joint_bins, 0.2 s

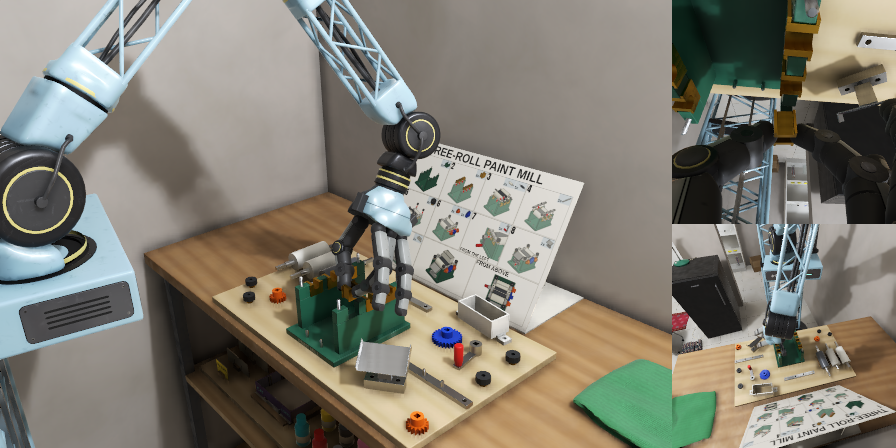R joints -17 44 -24 110 7 61 66, 539 -52 151, -52 -13 -84, 24 -97 0, 11, tips 0 -18 175, 30 95 176, 0 16 177, -30 95 176. Torso joints 577. Base. Camera 84 -971 720, 39 83 -41, 89 -45 -6

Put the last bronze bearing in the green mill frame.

130 131 127 127 130 131 130 0 128 128 128 128 128 128 128 128 128 128 128 128 128 128 128 128
